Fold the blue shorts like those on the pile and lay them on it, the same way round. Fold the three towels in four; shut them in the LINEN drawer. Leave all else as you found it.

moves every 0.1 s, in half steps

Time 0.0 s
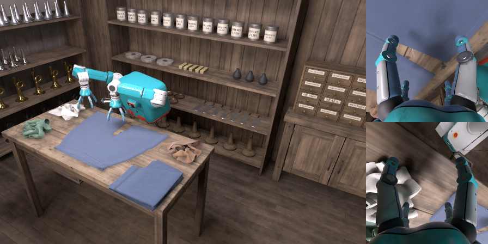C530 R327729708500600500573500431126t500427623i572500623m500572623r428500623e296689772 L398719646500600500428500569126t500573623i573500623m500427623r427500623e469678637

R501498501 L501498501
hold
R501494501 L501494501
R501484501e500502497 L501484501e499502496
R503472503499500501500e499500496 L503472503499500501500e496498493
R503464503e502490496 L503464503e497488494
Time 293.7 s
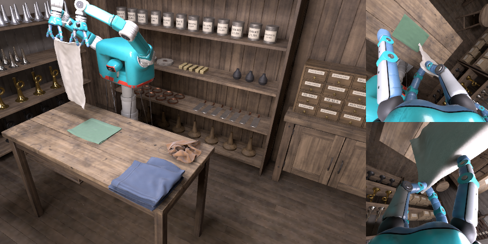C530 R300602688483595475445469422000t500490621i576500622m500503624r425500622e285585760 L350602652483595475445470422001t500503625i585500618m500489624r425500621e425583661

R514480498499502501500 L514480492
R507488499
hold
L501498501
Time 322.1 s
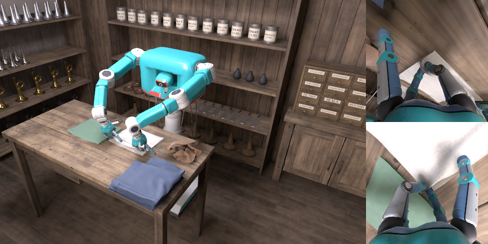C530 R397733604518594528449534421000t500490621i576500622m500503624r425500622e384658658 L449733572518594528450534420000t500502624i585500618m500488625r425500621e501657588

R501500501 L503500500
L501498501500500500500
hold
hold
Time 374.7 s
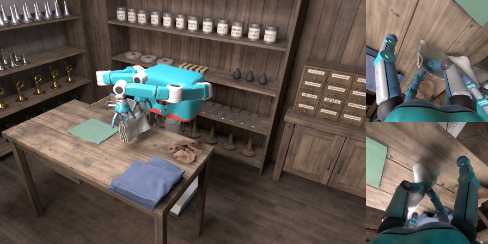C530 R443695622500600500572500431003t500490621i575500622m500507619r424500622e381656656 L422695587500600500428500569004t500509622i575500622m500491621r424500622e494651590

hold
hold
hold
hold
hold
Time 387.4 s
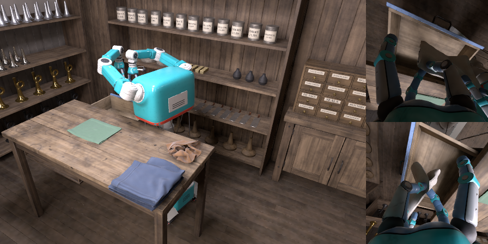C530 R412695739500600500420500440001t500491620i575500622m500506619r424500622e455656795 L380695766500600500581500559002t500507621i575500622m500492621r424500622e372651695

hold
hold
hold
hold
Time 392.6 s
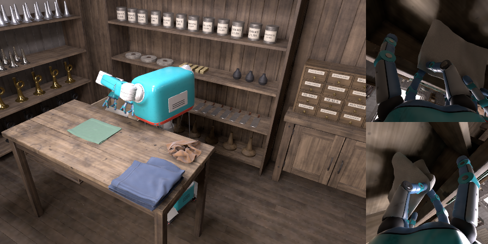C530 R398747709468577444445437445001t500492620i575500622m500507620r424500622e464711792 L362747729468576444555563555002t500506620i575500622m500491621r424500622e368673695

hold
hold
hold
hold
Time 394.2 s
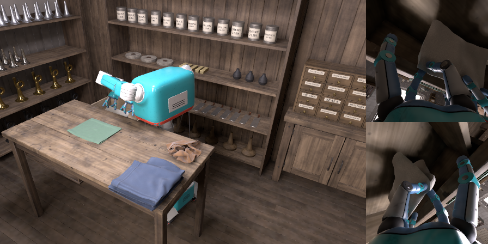C530 R398747709468577444445437445001t500492620i575500622m500507620r424500622e464711792 L362746729468576444555563555002t500506620i575500622m500491621r424500622e368673695

hold
hold
hold
hold
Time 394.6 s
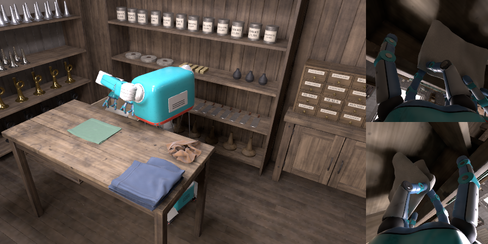C530 R398747709468577444445437445001t500492620i575500622m500507620r424500622e464711792 L362746729468576444555563555002t500506620i575500622m500491621r424500622e368673695

hold
hold
hold
hold
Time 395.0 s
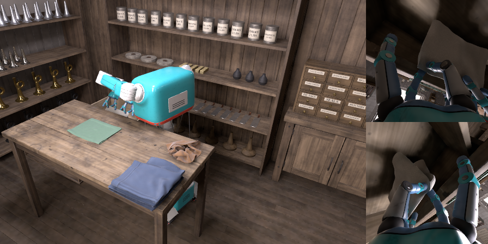C530 R398747709468577444445437445001t500492620i575500622m500507620r424500622e464711792 L362746729468576444555563555002t500506620i575500622m500491621r424500622e368673695

hold
hold
Lm500530474
hold
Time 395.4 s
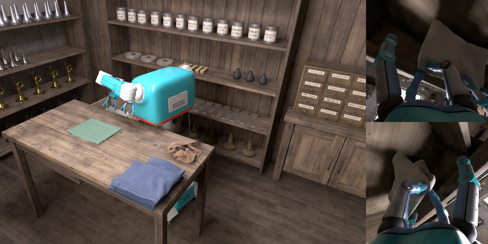C530 R398747709468577444445437445001t500492620i575500622m500507620r424500622e464711792 L362746729468576444555563555002t500506620i575500622m500491621r424500622e368673695

hold
hold
hold
hold
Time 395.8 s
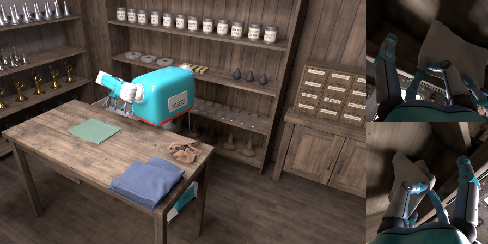C530 R398747709468577444445437445001t500492620i575500622m500507620r424500622e464711792 L362746729468576444555563555002t500506620i575500622m500491621r424500622e368673695

hold
hold
hold
R500498494499500501500 L499498496
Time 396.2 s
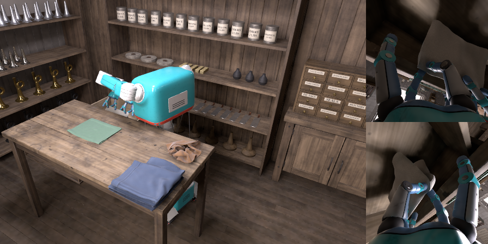C530 R398747709468577444445437445001t500492620i575500622m500507620r424500622e464711792 L362746729468576444555563555002t500506620i575500622m500491621r424500622e368673695

R499498490 L497498491499500501500
R496498484496500501500 L496498484496500504500
R494498481494500503500 L494498481494500503500
R492498477493500504500 L492498477494500503500
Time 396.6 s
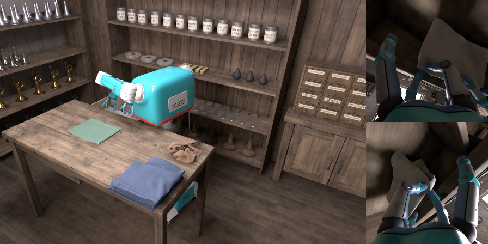C530 R397747706467575442446435447001t500492620i575500622m500507620r424500622e464712790 L361747727467575442554565553002t500506620i575500622m500491621r424500622e367673694

R491500473493502504500 L492500474493502504500
R492504474494502503500 L494508479493502504500
R495510480496500504500 L495514486
R500518492 L500518497
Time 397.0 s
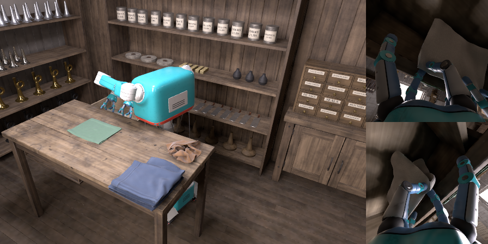C530 R395748701465571439447432450001t500492620i575500622m500507620r424500622e463715787 L359749722465571439553568550002t500506620i575500622m500491621r424500622e366674693

R506520503500500500500 L505520506503500500500
R511518514504500496500 L511516514506500497500
R514512520509500495500 L514510520509500495500
R515508522511500495500 L513506523510500496500
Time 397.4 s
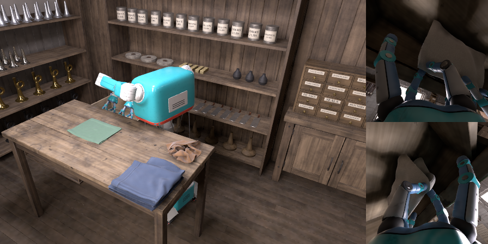C530 R397753704467574441446434448001t500492620i575500622m500507620r424500622e464716788 L361753725467574442554565553002t500506620i575500622m500491621r424500622e367677694

R515506522511500495500 L513506523510500496500
R515506522509500495500 L513506523510500493500
R516508520509500495500 L514506520510500493500
R516510520509500495500 L514508520507500496500
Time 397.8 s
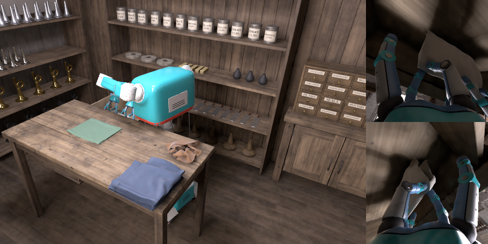C530 R400755709470579447443440443001t500492620i575500622m500507620r424500622e465714791 L364755730470580448557559557002t500506620i575500622m500491621r424500622e368678695

R514510520507500496500 L512512519506500497500
R512514519506500497500 L512514519506500497500
R512516516503500497500 L511516517506500497500
R514516517503500497500 L511516517504500499500
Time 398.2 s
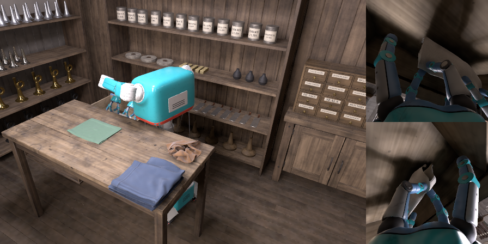C530 R402758713472582451442444441001t500492620i575500622m500507620r424500622e467714793 L366759734472582451558555560002t500506620i575500622m500491621r424500622e371681697

R514516517504500499500 L512516519504500499500
R512516516504500499500 L512516519504500499500
R512516516503500497500 L511516517504500499500
R512518519504500496500 L509516516504500499500
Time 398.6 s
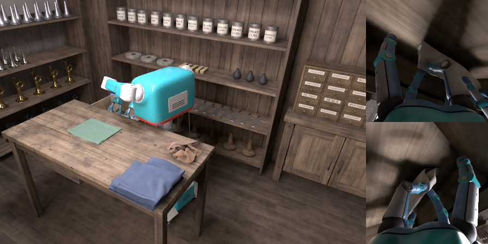C530 R404763717473584453441447439001t500492620i575500622m500507620r424500622e470714794 L369763738473584453559553561002t500506620i575500622m500491621r424500622e375685699

R512518516 L509516516504502499500
R511520514504500499500 L508518514504500499500
R511520514504500499500 L508520514504500499500
R509520513504500499500 L508520514503500497500
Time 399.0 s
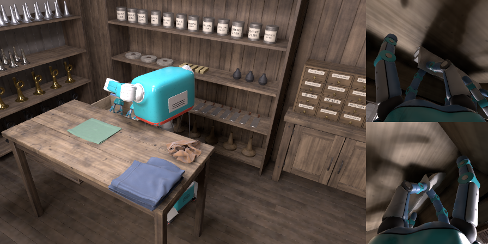C530 R407767721474586455440450438001t500492620i575500622m500506620r424500622e472715796 L371768742474586456560550563002t500506620i575500622m500491621r424500622e379689701

R509520513504500499500 L508520514503500497500
R511522512504498499500 L509520513504500499500
R511522512503498497500 L508518512504500499500
R509518513503500497500t500519486 L508516512504500499500
